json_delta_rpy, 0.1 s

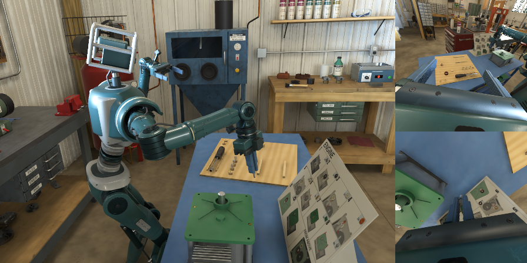R 315 -587 187, 12 -15 -98, 94 34 7, 9. L 366 146 391, 41 -88 -24, -91 -39 -12, 110. Base. Camera -262 -1282 682, 44 82 -37, 88 -48 -4

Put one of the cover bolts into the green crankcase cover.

{"right": {"position": {"x": -11.6, "y": -6.2, "z": -0.8}, "rotation": {"roll": 1.8, "pitch": 1.4, "yaw": 3.2}, "grip": 0.00}}
